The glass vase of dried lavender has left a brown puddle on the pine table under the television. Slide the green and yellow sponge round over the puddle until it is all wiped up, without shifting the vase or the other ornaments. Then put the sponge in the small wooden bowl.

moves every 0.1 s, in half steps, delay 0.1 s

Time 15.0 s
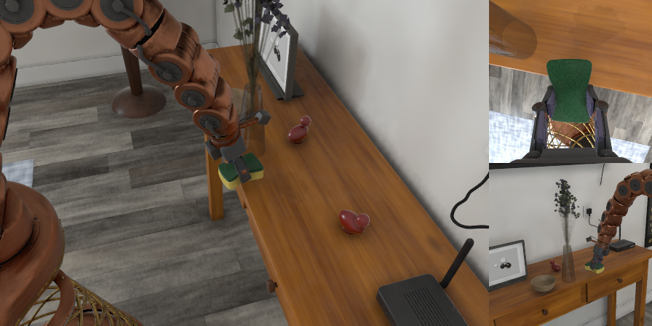C543 R498681438522596519550506413044e445571418

R492498510
hold
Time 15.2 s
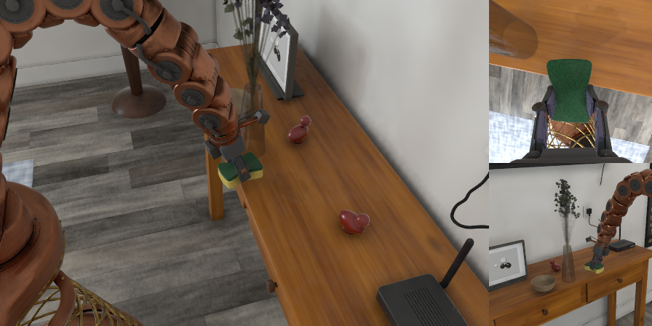C543 R497681439522596519550506413044e445571419

hold
hold
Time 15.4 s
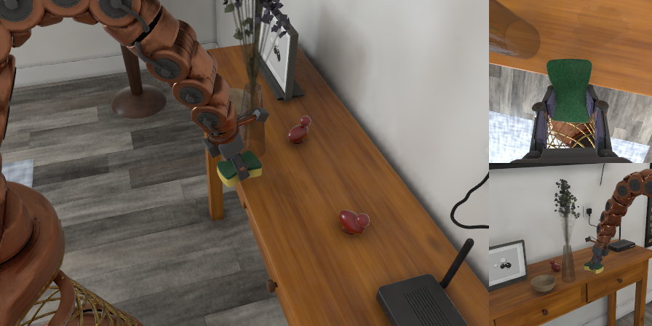C543 R497681439523596519550505413044e444571420

hold
R497498496
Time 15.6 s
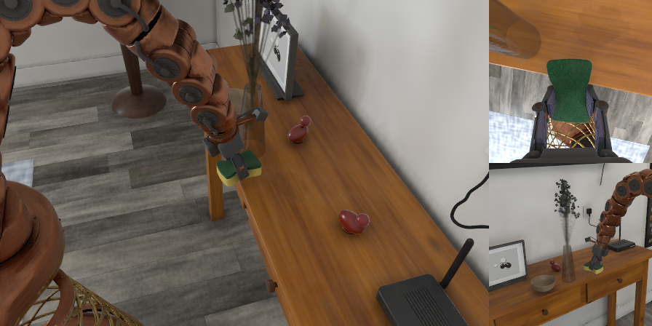C543 R497681440523596519550505413044e444571419

R486488498500502500500
R468474504500504500500
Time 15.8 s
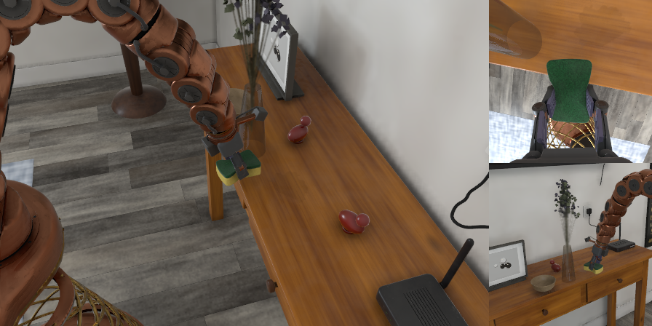C543 R496680440523596519550505413044e445571419

R447466519500506502500
R434466538498506502500
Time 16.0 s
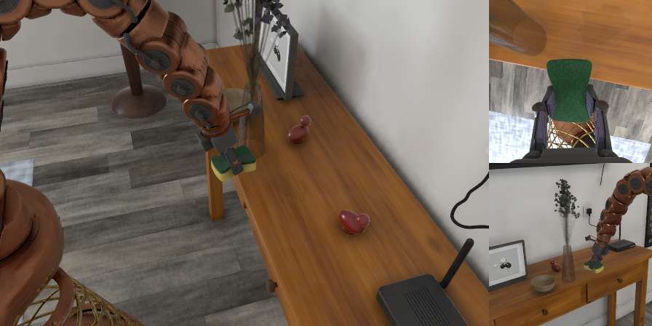C543 R492677441523595518548505412044e441569419

R428470555498506502500
R427476568498506502500
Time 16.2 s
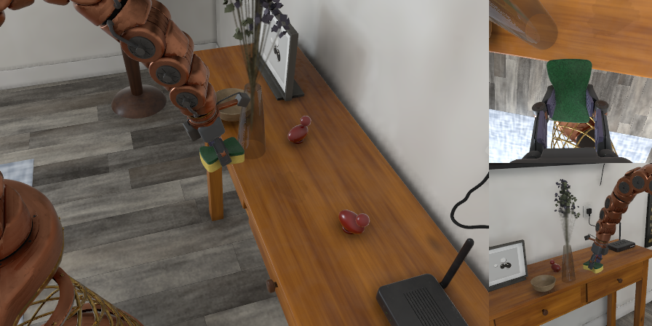C543 R486674445523596518547505412044e434566423

R428488578
R433494583498504500500
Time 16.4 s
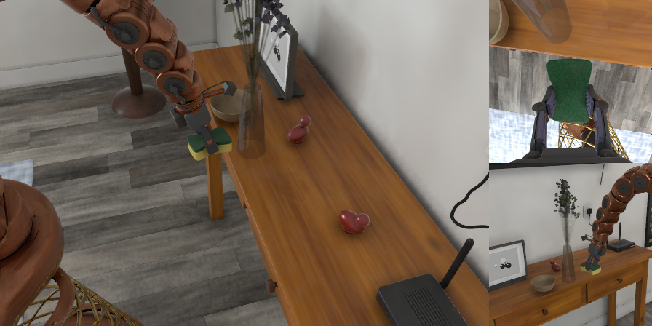C543 R477671454523596516544505410044e425564429

R448498588500508500500
R464498596500510502500
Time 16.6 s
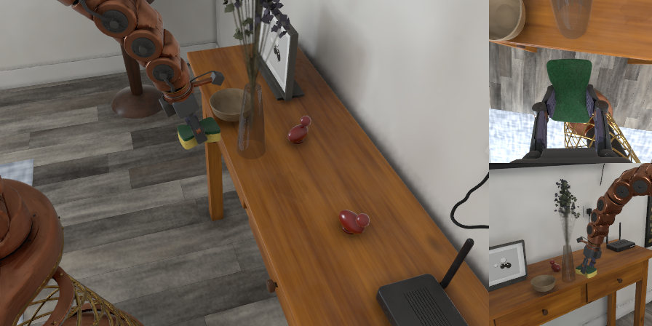C543 R471671463523596515542504410044e417565436

R488498604500514502500
R506502603502518500500
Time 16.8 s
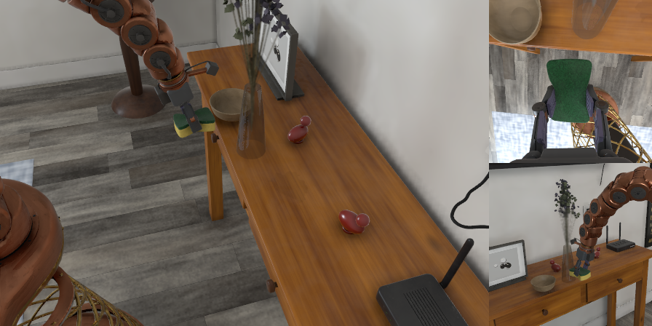C543 R468670473523596514538504408044e411567445

R525506599502522500500
R537506593502524500500e555552557
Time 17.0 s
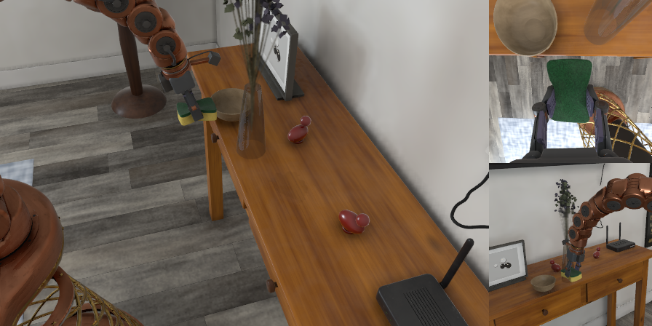C543 R469670481524596512533503406044e407572453

R545504582504524499500
R551502570508522497500
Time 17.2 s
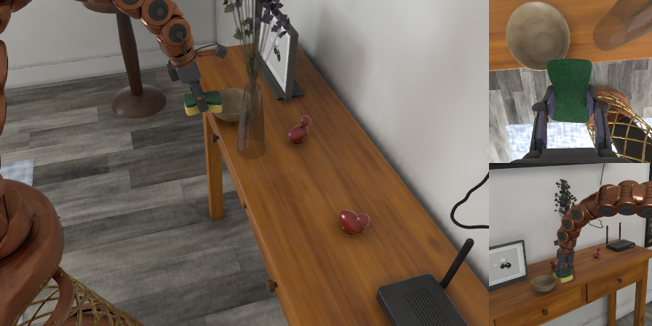C543 R474671494525596508522502403044e410576459

R549500558506518497500
R543502549506516497500
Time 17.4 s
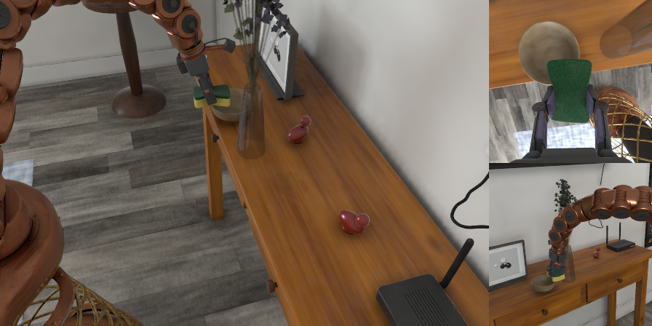C543 R479670501527596506514503401044e416580461

R534502535506514497500e572526518
R526502524506510499500
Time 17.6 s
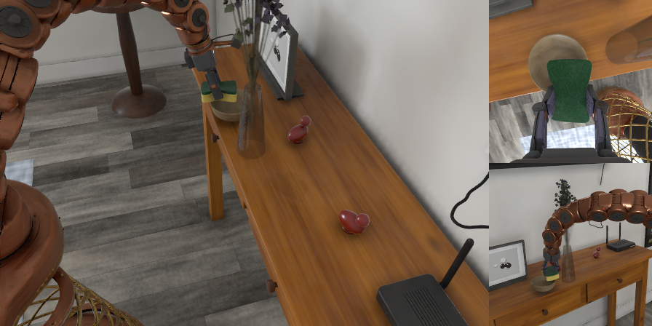C543 R483670506528596505509503400044e422583462

R514504512
hold
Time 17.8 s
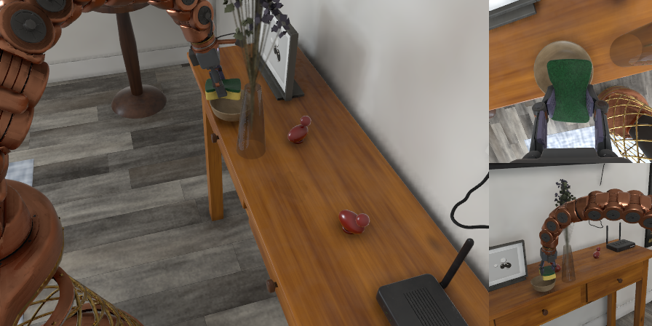C543 R486671508528596505505504400044e427583464

R498500500
hold
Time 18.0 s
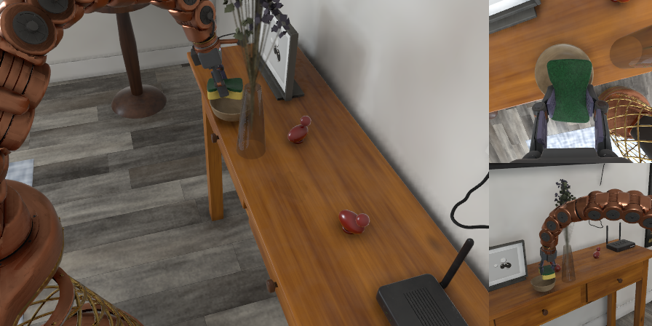C543 R486670508528596506505505400044e428583463

R498502498502500500500
hold
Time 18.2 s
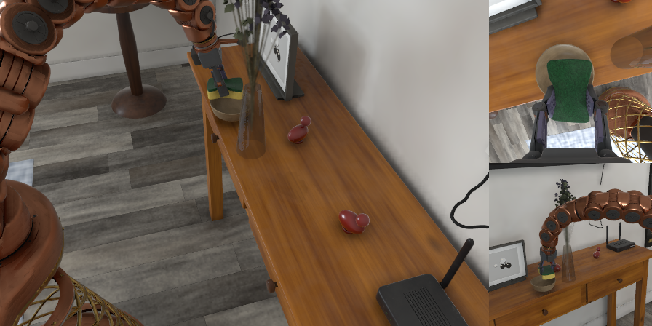C543 R487670509529596507505505400044e428583463

hold
hold
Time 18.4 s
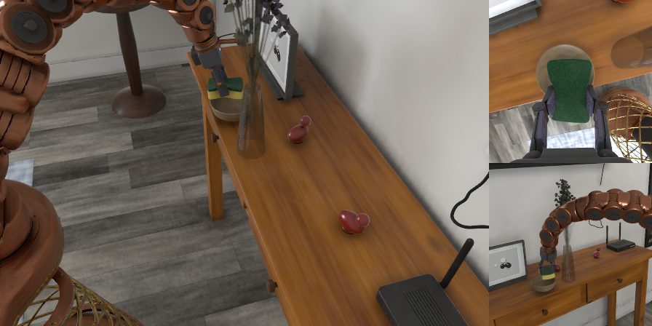C543 R487670509529595507505506400044e427583463

hold
R497504494
